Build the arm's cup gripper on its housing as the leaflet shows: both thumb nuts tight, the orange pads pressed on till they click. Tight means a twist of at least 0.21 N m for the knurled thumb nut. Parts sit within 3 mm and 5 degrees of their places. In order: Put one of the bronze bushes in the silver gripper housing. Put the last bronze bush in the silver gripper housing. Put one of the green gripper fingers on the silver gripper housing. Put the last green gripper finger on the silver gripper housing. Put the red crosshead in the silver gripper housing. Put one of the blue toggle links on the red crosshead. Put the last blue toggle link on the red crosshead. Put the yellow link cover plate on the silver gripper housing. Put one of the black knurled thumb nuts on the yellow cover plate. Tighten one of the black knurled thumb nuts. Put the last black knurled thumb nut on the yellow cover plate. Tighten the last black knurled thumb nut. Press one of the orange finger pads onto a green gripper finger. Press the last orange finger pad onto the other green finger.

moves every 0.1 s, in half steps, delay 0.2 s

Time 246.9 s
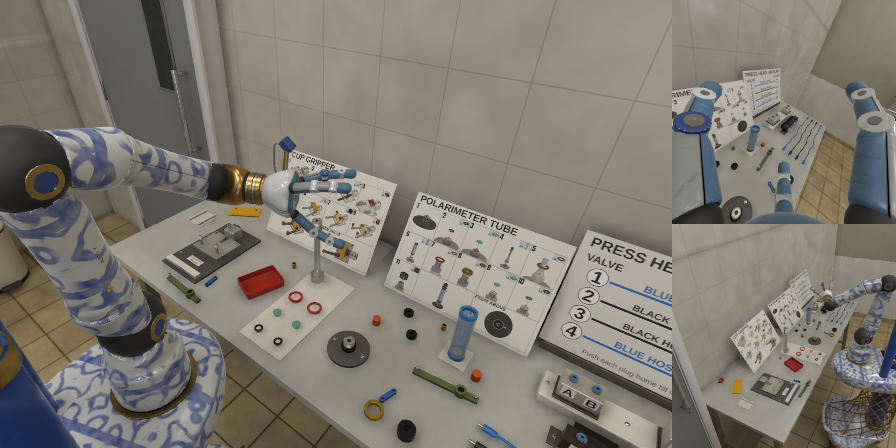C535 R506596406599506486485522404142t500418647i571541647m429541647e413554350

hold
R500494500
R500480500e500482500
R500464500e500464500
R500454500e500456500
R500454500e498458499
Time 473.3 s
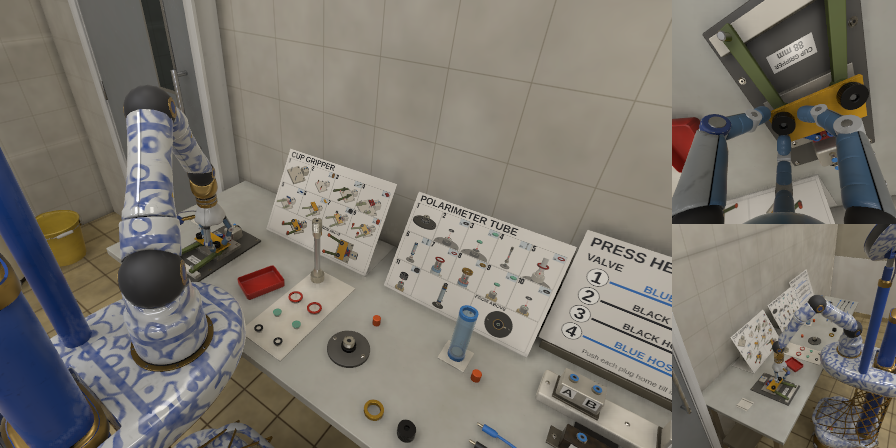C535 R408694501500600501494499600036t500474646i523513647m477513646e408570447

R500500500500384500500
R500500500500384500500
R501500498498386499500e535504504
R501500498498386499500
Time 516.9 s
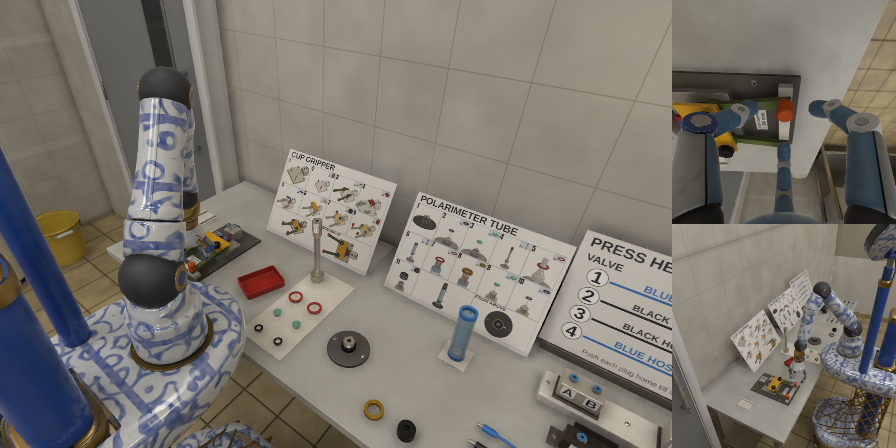C535 R396691478484597516410492457067t500458646i536521646m465520647e422559437

R500452500511470487500
R500454500511468487500
R498454499511466487500e483474452
R498456499511468487500
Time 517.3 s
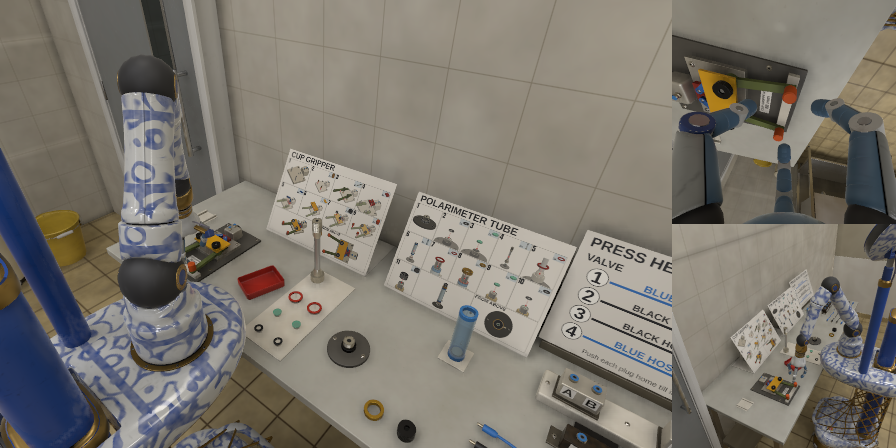C535 R396681478489597520421503439070t500457646i537522646m463521647e420552427

R498462499510472489500
R501472498507480492500
R500482500505488493500
R499490502501494496500
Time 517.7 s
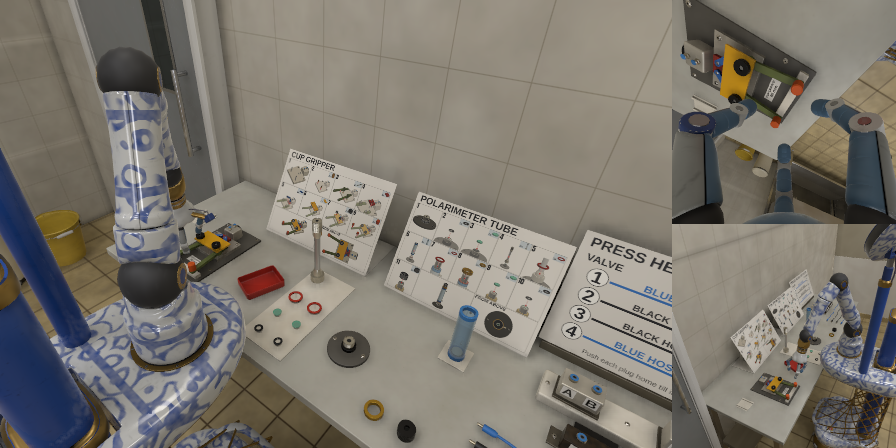C535 R396672478492596526437515424070t500457646i537522646m463521647e417547417

hold
hold
R501500498
hold
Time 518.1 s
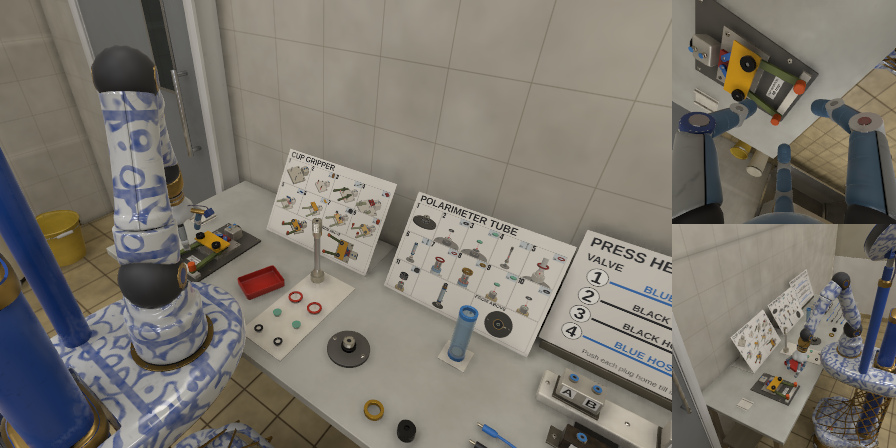C535 R396670478493596527440517422070t500457646i537522646m463521647e417546415

hold
hold
hold
hold
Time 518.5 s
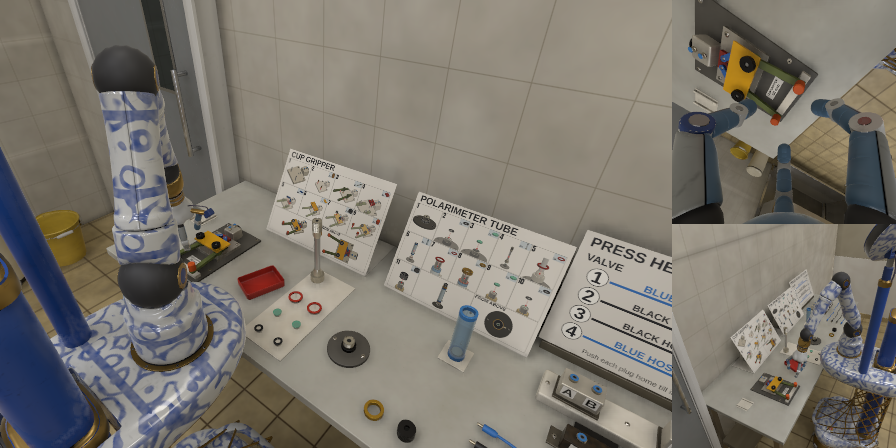C535 R396670478493596527440517422070t500457646i537522646m463521647e417546415

hold
hold
hold
